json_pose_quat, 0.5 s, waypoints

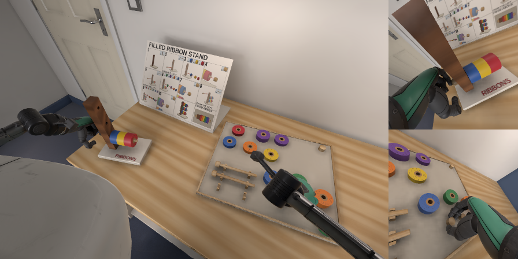R 465 -356 25, 1 0 -100, 57 -82 0, 19, tips 15 29 124, 24 63 126, 6 64 125, -10 40 66, -21 39 60. L 560 318 68, 0 -17 -98, -100 4 -1, 18, tips 16 -24 106, 17 -70 108, 6 -43 74, -10 -40 66, -21 -39 59. Base. Camera 178 -152 601, 67 17 -72, 20 -98 -4
{"right": {"position": [0.465, -0.356, 0.025], "rotation": [0.001, -0.955, -0.297, -0.005], "gripper": 0.019, "thumb": [0.015, 0.029, 0.124], "index": [0.024, 0.063, 0.126], "middle": [0.006, 0.064, 0.125], "ring": [-0.010, 0.040, 0.066], "little": [-0.021, 0.039, 0.060]}, "left": {"position": [0.560, 0.318, 0.068], "rotation": [0.060, 0.688, -0.720, 0.064], "gripper": 0.018, "thumb": [0.016, -0.024, 0.106], "index": [0.017, -0.070, 0.108], "middle": [0.006, -0.043, 0.074], "ring": [-0.010, -0.040, 0.066], "little": [-0.021, -0.039, 0.059]}, "base": [0.000, 0.000, 0.000]}

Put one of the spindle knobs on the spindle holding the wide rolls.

{"right": {"gripper": 0.000, "thumb": [0.016, 0.045, 0.119], "index": [0.023, 0.054, 0.123], "middle": [0.006, 0.055, 0.123], "ring": [-0.010, 0.040, 0.063], "little": [-0.021, 0.039, 0.057]}, "left": {"gripper": 0.019, "index": [0.017, -0.070, 0.107], "middle": [0.006, -0.044, 0.074]}}
